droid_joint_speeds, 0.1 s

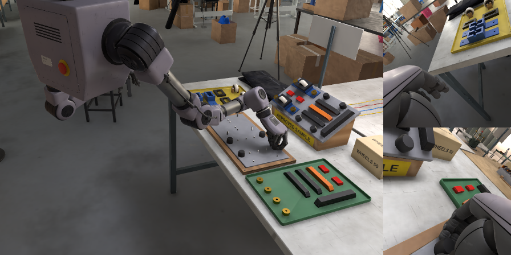R joints 33 6 51 -34 -84 92, 571 -440 35, 1 -3 -100, -2 -100 3, 18, tips 15 31 124, 22 63 125, 5 64 124, -12 43 57, -28 40 52. L joints -2 9 126 7 -86 5, 442 298 131, 0 0 -100, -100 0 0, 96, tips 15 12 123, 26 -105 124, 5 -106 125, -16 -106 122, -40 -102 103. Torso joints 518. Base. Camera -546 -845 773, 69 52 -50, 61 -79 2

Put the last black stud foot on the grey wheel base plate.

[0.00, 0.00, 0.00, 0.00, 0.00, 0.00, 0.97, 0.000, 0.000, 0.000, 0.000, 0.000, 0.000, 0.000, 0.000, 0.000, 0.000, 0.000, 0.000, 0.000, 0.000, 0.000, 0.00, 0.00, 0.00, 0.00, 0.00, 0.00, 0.00, 0.000, 0.000, 0.000, 0.000, 0.000, 0.000, 0.000, 0.000, 0.000, 0.000, 0.000, 0.000, 0.000, 0.000, 0.000, 0.000, 0.000, 0.000, 0.00]
